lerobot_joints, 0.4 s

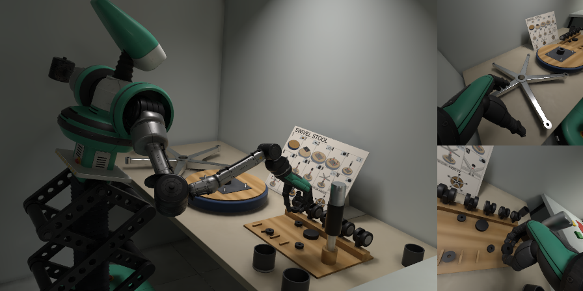R joints -1 51 29 112 40 -75 26, 479 -513 155, 2 -1 -100, 90 -44 2, 21, tips 14 25 124, 24 62 126, 6 61 125, -10 43 56, -22 42 51. L joints 79 111 -79 88 147 -68 -45, 371 524 229, -15 -46 -88, -96 29 0, 96, tips 15 12 123, 21 -106 124, 4 -106 125, -12 -107 122, -28 -104 102. Torso joints 142. Base. Camera -478 -1505 761, 52 80 -29, 84 -53 5
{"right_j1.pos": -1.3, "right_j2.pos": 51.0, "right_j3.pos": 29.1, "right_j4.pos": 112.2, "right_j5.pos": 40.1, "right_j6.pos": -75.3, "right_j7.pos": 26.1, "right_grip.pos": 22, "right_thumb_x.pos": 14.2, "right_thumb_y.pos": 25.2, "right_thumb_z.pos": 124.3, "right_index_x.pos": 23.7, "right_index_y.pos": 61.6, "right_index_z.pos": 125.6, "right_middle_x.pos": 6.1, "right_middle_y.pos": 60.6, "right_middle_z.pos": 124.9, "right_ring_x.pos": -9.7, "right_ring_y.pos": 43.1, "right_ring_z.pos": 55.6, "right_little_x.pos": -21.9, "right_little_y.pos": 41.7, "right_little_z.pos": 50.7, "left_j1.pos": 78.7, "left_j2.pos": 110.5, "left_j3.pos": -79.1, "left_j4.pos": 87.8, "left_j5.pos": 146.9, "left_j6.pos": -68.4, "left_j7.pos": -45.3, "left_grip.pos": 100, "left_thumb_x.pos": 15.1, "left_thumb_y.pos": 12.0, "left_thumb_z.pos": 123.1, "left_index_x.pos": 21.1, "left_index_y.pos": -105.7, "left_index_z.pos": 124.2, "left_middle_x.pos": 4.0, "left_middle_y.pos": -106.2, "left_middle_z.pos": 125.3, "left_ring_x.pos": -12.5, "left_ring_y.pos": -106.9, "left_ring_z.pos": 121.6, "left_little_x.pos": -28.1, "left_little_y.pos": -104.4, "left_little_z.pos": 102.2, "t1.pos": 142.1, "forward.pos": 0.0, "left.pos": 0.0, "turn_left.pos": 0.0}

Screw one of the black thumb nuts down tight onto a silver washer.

{"right_j1.pos": 9.4, "right_j2.pos": 53.8, "right_j3.pos": 11.3, "right_j4.pos": 119.6, "right_j5.pos": 39.2, "right_j6.pos": -77.9, "right_j7.pos": 32.2, "right_grip.pos": 6, "right_thumb_x.pos": 16.2, "right_thumb_y.pos": 41.8, "right_thumb_z.pos": 120.2, "right_index_x.pos": 22.2, "right_index_y.pos": 52.3, "right_index_z.pos": 122.6, "right_middle_x.pos": 5.9, "right_middle_y.pos": 53.7, "right_middle_z.pos": 121.9, "right_ring_x.pos": -9.8, "right_ring_y.pos": 43.4, "right_ring_z.pos": 55.5, "right_little_x.pos": -21.5, "right_little_y.pos": 41.5, "right_little_z.pos": 51.0, "left_j1.pos": 78.7, "left_j2.pos": 110.5, "left_j3.pos": -79.1, "left_j4.pos": 87.8, "left_j5.pos": 146.9, "left_j6.pos": -68.4, "left_j7.pos": -45.3, "left_grip.pos": 100, "left_thumb_x.pos": 15.1, "left_thumb_y.pos": 12.0, "left_thumb_z.pos": 123.1, "left_index_x.pos": 21.1, "left_index_y.pos": -105.7, "left_index_z.pos": 124.2, "left_middle_x.pos": 4.0, "left_middle_y.pos": -106.2, "left_middle_z.pos": 125.3, "left_ring_x.pos": -12.5, "left_ring_y.pos": -106.9, "left_ring_z.pos": 121.6, "left_little_x.pos": -28.1, "left_little_y.pos": -104.4, "left_little_z.pos": 102.2, "t1.pos": 142.1, "forward.pos": 0.0, "left.pos": 0.0, "turn_left.pos": 0.0}
